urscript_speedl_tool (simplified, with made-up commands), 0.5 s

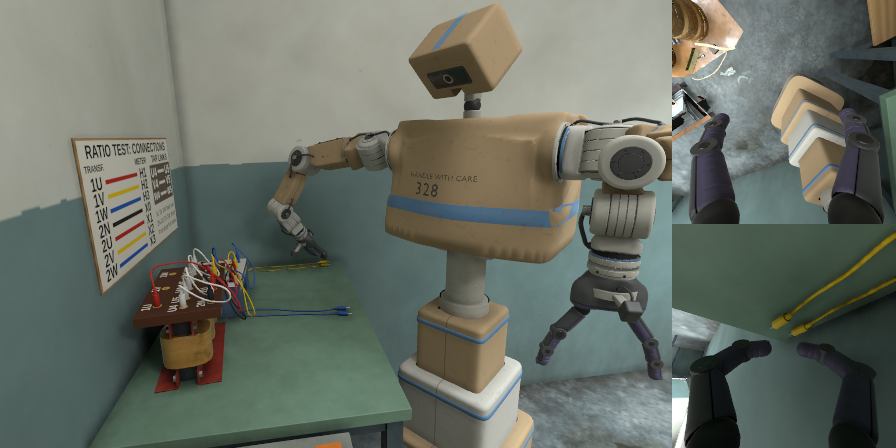R -78 485 1448, 45 77 45, -71 0 71, 26, tips 0 -21 130, 0 21 130. L 391 349 498, 0 100 0, -96 0 28, 126, tips 0 75 146, 0 -74 147. Base. Camera 531, -1 23 97, 100 3 0

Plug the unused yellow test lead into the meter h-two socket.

right: speedl(in_tool([0.002, -0.002, 0.020, 0.02, 0.00, 0.03]), a=5)
right: rq_move(195)
right: set_thumb([0.000, -0.003, 0.000])
right: set_index([0.000, 0.004, 0.000])
left: speedl(in_tool([0.000, 0.000, 0.000, 0.00, 0.00, 0.00]), a=5)
left: rq_move(0)
left: set_thumb([0.000, 0.000, 0.000])
left: set_index([0.000, 0.000, 0.000])
set_base([0.000, 0.000, 0.000])
